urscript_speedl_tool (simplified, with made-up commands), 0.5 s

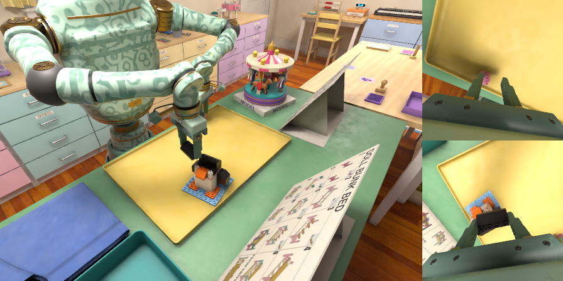R -67 432 513, 0 100 2, -62 -2 78, 63. L -44 543 888, 0 100 0, -46 -1 -89, 39. Base. Camera 598, -1 62 78, 100 1 0

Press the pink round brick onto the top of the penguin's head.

right: speedl(in_tool([-0.022, -0.078, 0.063, -0.01, 0.00, -0.64]), a=5)
right: rq_move(133)
left: speedl(in_tool([-0.024, -0.027, 0.013, 0.00, -0.01, -0.28]), a=5)
left: rq_move(165)
set_base([0.000, 0.000, 0.000])
